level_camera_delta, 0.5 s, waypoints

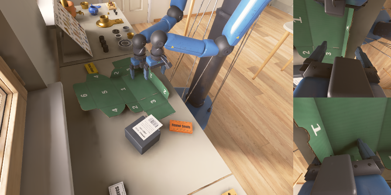R -8 695 778, 4 100 -5, -87 1 -50, 93. L 74 607 685, 0 100 8, 89 -4 46, 94. Base. Camera 710, 4 76 64, 100 -5 0

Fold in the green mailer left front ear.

R500510501501500496501 L605500447501496511465 B500500500
